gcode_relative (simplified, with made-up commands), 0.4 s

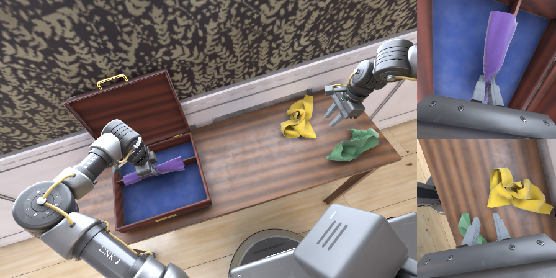R 494 -309 137, 0 27 -96, 100 -9 -2, 30. L 531 383 98, 2 0 -100, 100 4 2, 9. Base. Camera 128 145 883, 51 -1 -86, -26 -95 -15

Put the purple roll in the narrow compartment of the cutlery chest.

T2 G91 G1 X20.9 Y0.2 Z-5.3 A0.1 B-2.4 C-0.1 S8.4
